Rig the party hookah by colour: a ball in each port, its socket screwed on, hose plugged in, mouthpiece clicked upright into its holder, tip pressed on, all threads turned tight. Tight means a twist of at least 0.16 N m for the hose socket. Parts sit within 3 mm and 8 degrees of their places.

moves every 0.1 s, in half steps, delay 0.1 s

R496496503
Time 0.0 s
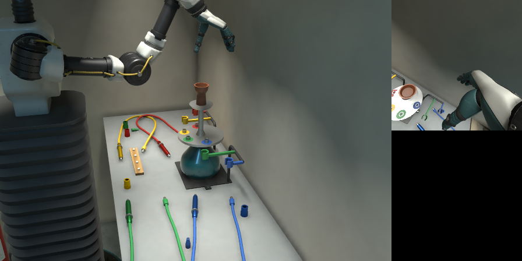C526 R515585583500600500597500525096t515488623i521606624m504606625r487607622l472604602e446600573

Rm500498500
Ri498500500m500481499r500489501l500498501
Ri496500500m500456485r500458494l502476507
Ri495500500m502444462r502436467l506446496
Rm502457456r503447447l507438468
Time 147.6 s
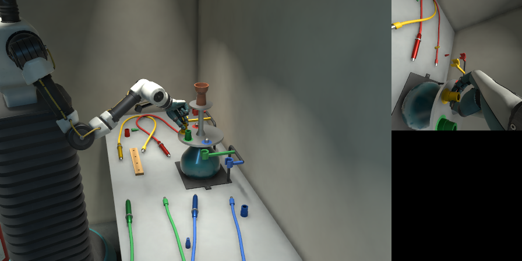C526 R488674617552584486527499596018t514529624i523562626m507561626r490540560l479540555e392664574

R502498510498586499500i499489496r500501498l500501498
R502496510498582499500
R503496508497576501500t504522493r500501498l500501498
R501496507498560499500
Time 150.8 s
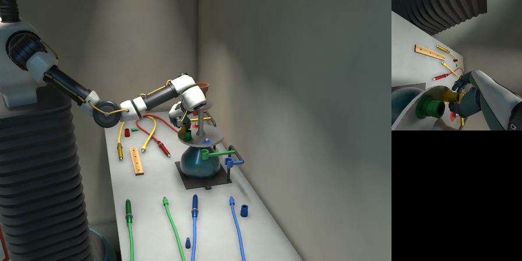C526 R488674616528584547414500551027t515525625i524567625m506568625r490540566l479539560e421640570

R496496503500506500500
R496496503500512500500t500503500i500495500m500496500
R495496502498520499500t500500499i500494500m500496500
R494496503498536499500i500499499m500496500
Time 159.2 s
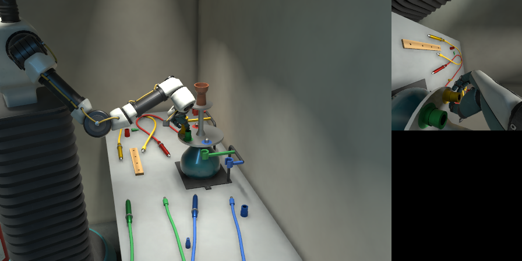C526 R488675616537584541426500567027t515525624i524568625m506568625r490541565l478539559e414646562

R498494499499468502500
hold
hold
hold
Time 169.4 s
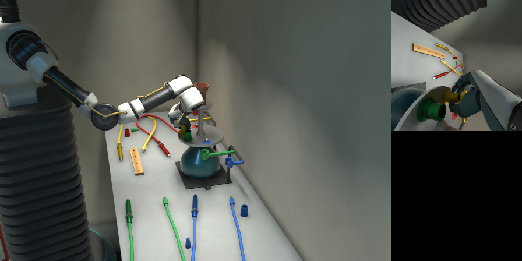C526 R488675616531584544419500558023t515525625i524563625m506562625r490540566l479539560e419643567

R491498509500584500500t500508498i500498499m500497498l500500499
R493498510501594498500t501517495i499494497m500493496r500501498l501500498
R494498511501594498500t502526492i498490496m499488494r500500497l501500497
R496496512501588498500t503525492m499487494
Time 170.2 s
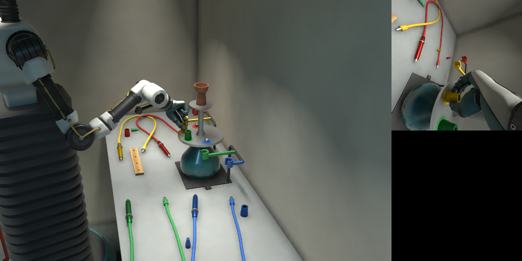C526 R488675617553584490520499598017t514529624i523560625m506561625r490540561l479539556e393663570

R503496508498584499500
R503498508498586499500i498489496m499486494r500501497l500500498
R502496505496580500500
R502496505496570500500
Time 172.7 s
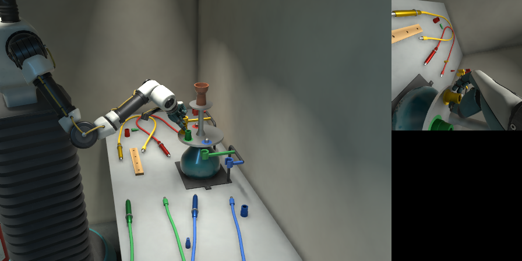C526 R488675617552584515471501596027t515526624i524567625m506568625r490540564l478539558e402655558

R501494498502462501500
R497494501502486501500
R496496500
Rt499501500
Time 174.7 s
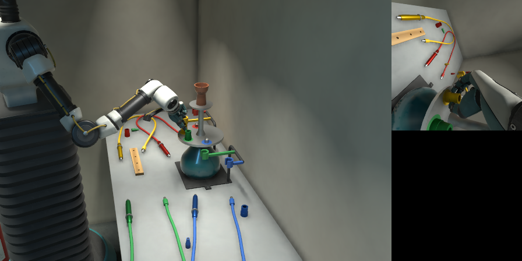C526 R488675617553584512479500598021t515525624i524561625m506561626r490540566l479539559e401656558

R503498508499582497500t504534487i497486494m499485492r500500497l501500497
R503498506499582497500t504534486i497485493m499483491
R505498507498584499500t503534486i497484494m499481491r500500497l501500497
R506498505498586499500m499480490r500500497
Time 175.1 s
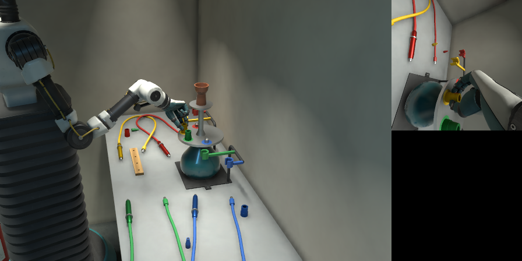C526 R488675617550584481537499593016t516530624i523559624m506562625r490540563l479539557e390665578

R507496504496584498500i498484494l500500498
R505496503496576498500r500500497l500500498
R504496500496564498500
R501496498498538499500t503530487i498487495m497482491r500501497l500501498
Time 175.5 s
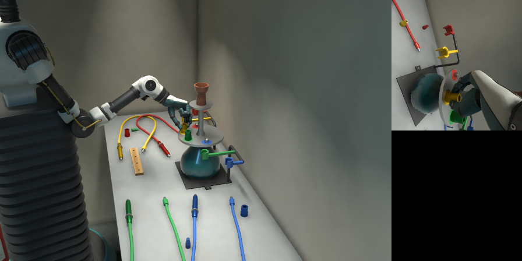C526 R488675618530584456583500556015t515530624i523558625m508562626r491540560l479539554e387663601

Rt504532486m497481490l500501498
R497496494498504499500t505534485i498486494m498480490
Rr499501499l500501499
Rl500501499
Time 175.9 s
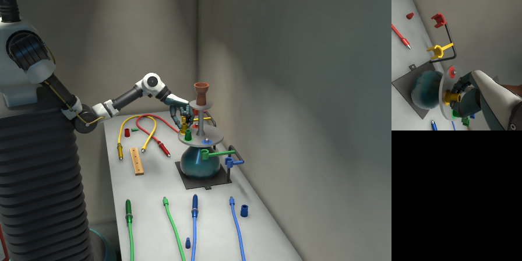C526 R489675618523584451591499541015t514529624i523558624m506562626r491541557l479540552e388662605

Rt503526490i497490496m496484493
R495498497497498501500t500509498i498497499m497494498r501500500
R495498497497496501500t499499500i500501500m499501500l500499501
R496498495497494501500t500497500i500503500m501503500
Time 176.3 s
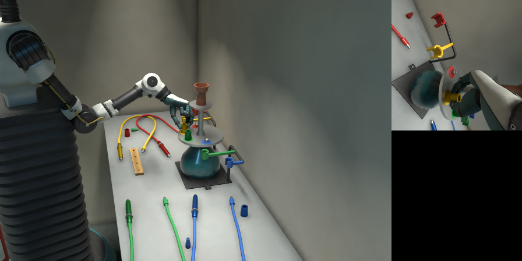C526 R489675618523584451591499542017t514529624i524558624m508563626r490541557l478541551e388662605

R497498494499490502500t500495499i500505500m501505499
R496498495500478500500i500508501m499505499r499499504l501499502
R496498495500464500500t501498500i499509501m498504499l501499505
R494498495500442500500t501501501i499508501m498501500r499501505
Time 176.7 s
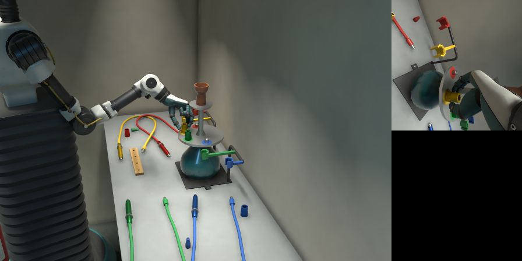C526 R488675618528584454585500552027t514524624i524565625m508568625r491540559l479540553e387663603

R492496494500424500500i499502500r500500505
R492496494500416500500i500499500m499499500r500500504l500500502
R492494494500416500500r500499503l500500502
R494494495500418500500r500500502
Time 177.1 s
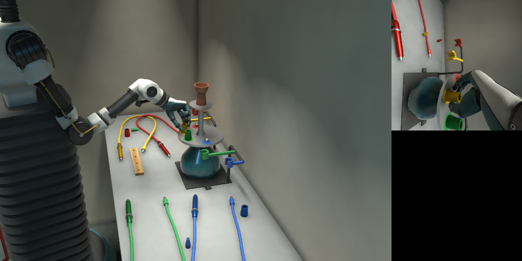C526 R488675617548584474547500588028t515525625i523569625m507568625r490540565l479539558e388666586

R494496495502418501500l500500502
R496496495502418501500
R497496494502414501500
R499494493502416501500
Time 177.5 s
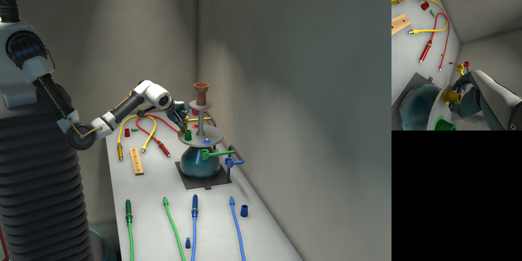C526 R488675617554584504491501600028t515526625i524568625m506568625r490540566l479539560e397660563

R501494494502424501500
R500494496502440501500
R498494499502468501500
R497494501
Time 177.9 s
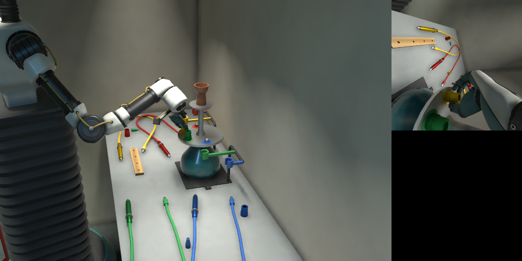C526 R488675616545584530445500584028t515525625i524568625m506568625r490540566l479539560e408650558

R497496501500498500500
R497494501
hold
hold
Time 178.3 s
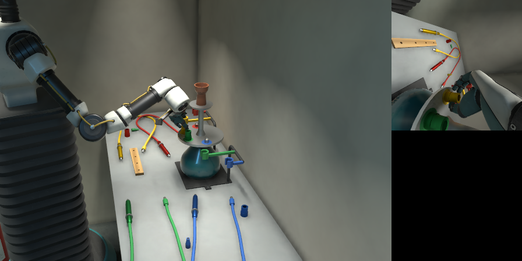C526 R488675616545584531443500582028t515525625i524568625m506568625r490540566l479539560e410649558

R496498503500504500500t500504500i500498500m500498500
R496498503500510500500t500506500i500495500m500495500
R496496503500518500500t500501500i500495500
R495496504500528500500i500495500m500495500
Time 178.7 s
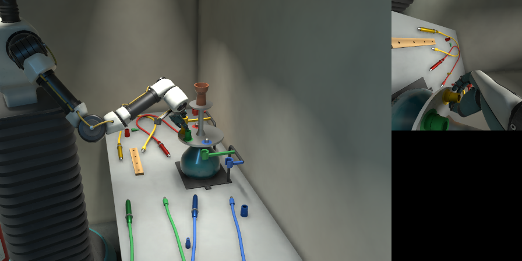C526 R488675616546584528448500585024t515527625i524565625m506565625r490540566l479539560e409650558

R494500508500552500500i500495500m500495500
R495500509498576499500i500495500m500495500
R495496509499584497500t501508498i500498499m500498499
R498496508499582497500t502523493i499493497m500493496r500500498l500500498
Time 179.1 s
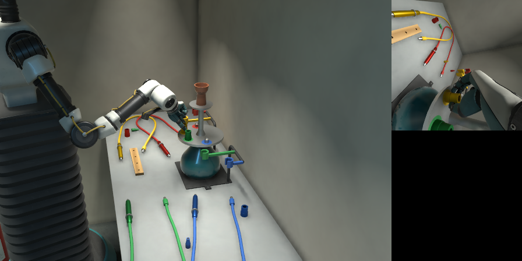C526 R488675617553584507487500599021t514525625i524560626m506561626r490540566l479539560e401656559

R503496508501580498500t504535486i497488494m499486492r500500497l501500497
R504498509500582500500t505537484i497485494m499483491
R505496507498584499500m498482491r500500497l501501497
R506496505496588498500t509536484r500500497
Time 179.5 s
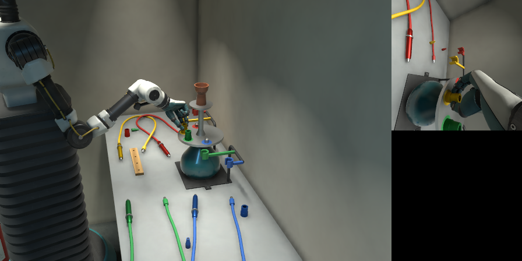C526 R488675617548585478544499590016t511529624i523558624m507562625r490540563l479539557e390665578

R509496505496586500500l500500498
R511496501496578500500m500481491r500500497l500500498
R508496497496566498500
R505494494496540498500r500501497l500501498
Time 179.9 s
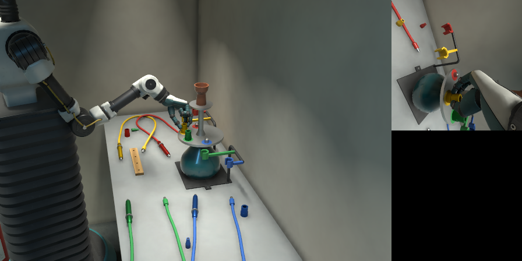C526 R488675619527585455585500552012t516533623i523557624m506563625r490540560l479540554e387663601

R505494491496516498500t503531486m499480490r500501497l500501498
R502496488t499527488i498489496m498478489l500501498
hold
Rt498521491i499492497m496483492r500501499
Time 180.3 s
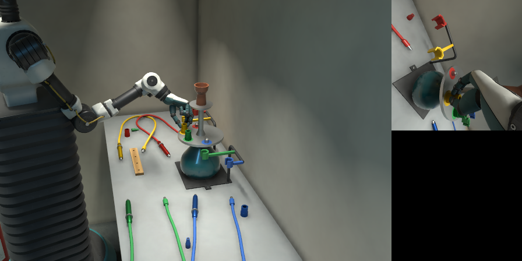C526 R488675619522585452591500541007t520536623i523554623m509562625r490541557l479541552e388661606

Rt499507498i500498499m500494498r500501500
R500498487497496501500t500499500i500502500m501501500r500500501l500500501
R500498487497492501500t500497500i500504500m501503500
R499500488498490499500t499495499i500506500m502504499
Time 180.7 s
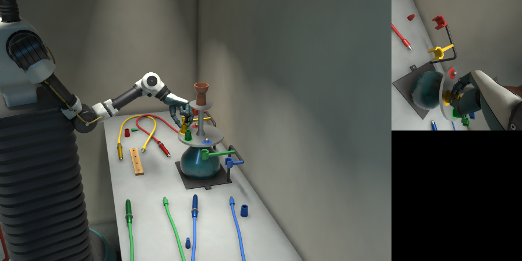C526 R488675619523584452590500543009t521535623i523555623m509564626r491542557l478541552e387662605

R499500488498480499500t496492501i500510501m500505499r500499504l501498502
R498500490497464501500t493490502i500512502m499505500l501498503
R496498491497442501500t492491502i500512502m497502501l500499502
R493498492500424500500t496496501i500506501m498499501r499500502l500500502
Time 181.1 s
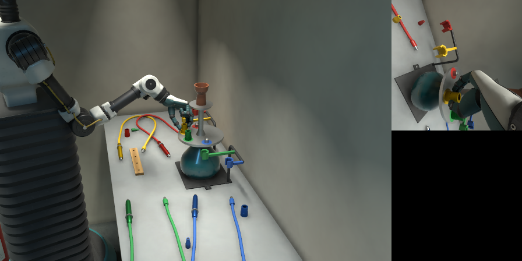C526 R488675617532584456580500559027t517526624i523566625m509570625r491540561l479539555e386663601

R492496494500416500500t499500500i500500501m498498500r499500502l500500502
R491496495500416500500t501502500i500497500
R493496496500418500500r500500502l500500502
R494496495502418501500r500500502
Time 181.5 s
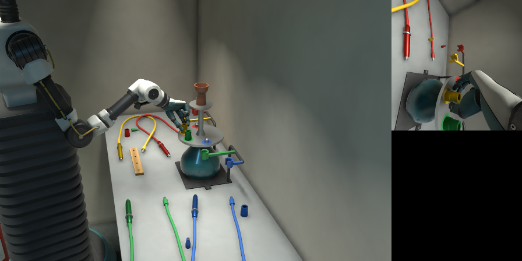C526 R488675617551584481534501594028t515525624i523568626m506568625r490540563l479539557e389665580

R497496494502418501500r500500502l500500502
R497498492501414503500r500500502
R500496491502414501500
R501494494502424501500l501500501
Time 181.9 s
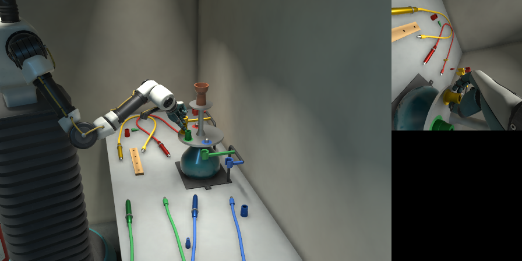C526 R488675617553584513476501597027t515525625i523568625m506568625r490540566l478539559e400657560

R500494496502440501500
R498494499502466501500
hold
R497496501
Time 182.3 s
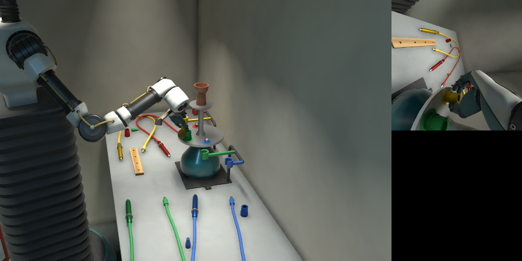C526 R488675617545584531443500582028t515525625i523568625m506568625r490540566l479539560e409649558

hold
R497496501500502500500i500496500m500495500
R497496501500506500500
R497496501498510499500i500495500
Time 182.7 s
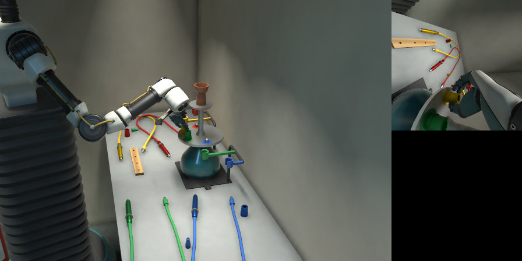C526 R488675616545584531444499583026t515525625i523566625m506566625r490540566l479539560e409649558

R496496503498518499500i500495500m500495500
R495498504500534500500i500495500m500495500
R495500506500558500500i500501500m500495500
R495500509498578499500t501510498i499496499m500497498r500500499
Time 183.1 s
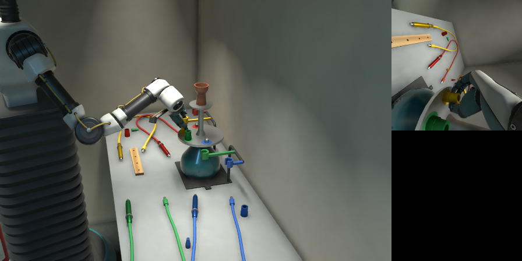C526 R488675617550584521461500592021t515525625i524561626m506561626r490540566l479539560e406652557

R497498510498584499500t502524493i498490497m499491495r500500497l500500498
R500496509501582498500t504535486i498483493m499484491
R502496510501582498500t505535485m499482491r500500497l501500497
R503496508498584499500t507536484i498485493m499481491r500500497l501501497
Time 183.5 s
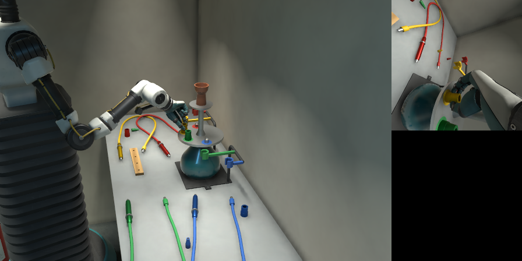C526 R488675617553584491519499598016t512528624i524558624m506561625r490540564l479539558e394662567

R505496507496584498500i497487495
R509498505496586498500t508535485r500500497l500500498
R511496501496584498500t511536484r500500497l500500498
R513496497496576498500t507533485i497490496m499479490l500500498
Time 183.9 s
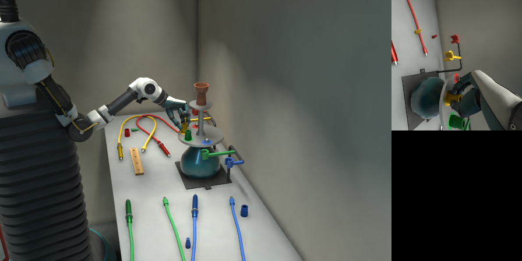C526 R487675619538585463571499570011t515532623i524554623m505562625r490540560l479540555e386665593

R511496492496562498500t501526488m499478489r500501497l500501498
R508496488496534498500t500528487i498492497m502479491l500501498
hold
Rt502530485m495480491r500501499l500501499
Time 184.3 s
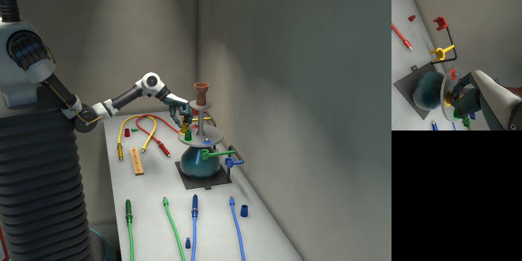C526 R488675620522585452591500542002t518537622i522548621m511560625r490541557l478541552e387662606

Rt502531485i499491497m494479491l500501499
Rt501521492i499494498m495485494
R505496482t499504499i499498499m499496499l500499500
Rt498497500i499501499m501500499r500499500
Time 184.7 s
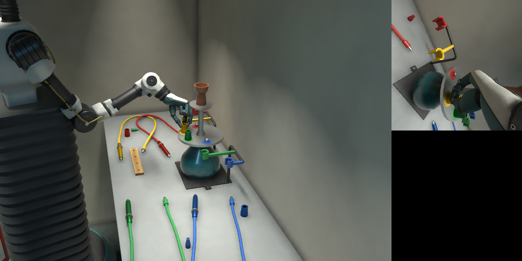C526 R488675620523584452591499542002t520539623i523549623m509562626r490542557l478542551e387661606

Rt498495500i500503499m502502499
Rt497492500i500508500m501505498r500499501l500500501
Rt496480501i502522502m499515498r500499504
R502488488t495479501i502528503m496516499l501499505
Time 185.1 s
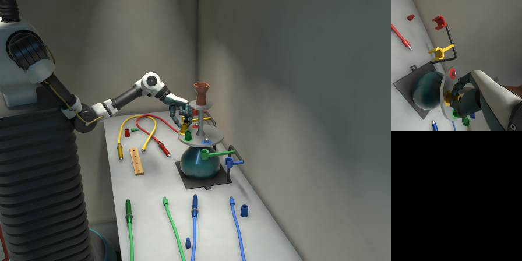C526 R488675619522585452591500541012t519533623i523553621m511565625r490541557l478541552e387662606

R498468504500498500500t497488501i501526502m496509500r500500507l501499504
R498458526505492503500i499509501m497501501
R507480544517478506500t500502501i499499501l500500502
R515510553528466508500i500495501m499498501r500500502
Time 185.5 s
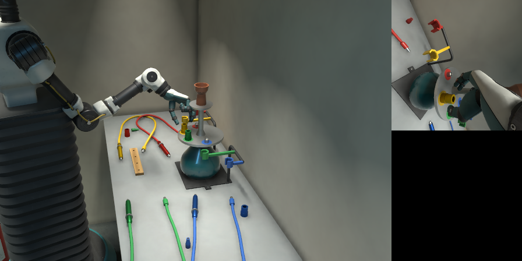C526 R489669621524586454589499545046t515517624i524580625m507577625r490540564l479540556e389660607

R518520552532460508500l500500502
R516516551535460507500
R511510553538462504500l500500502
R503502555541462503500
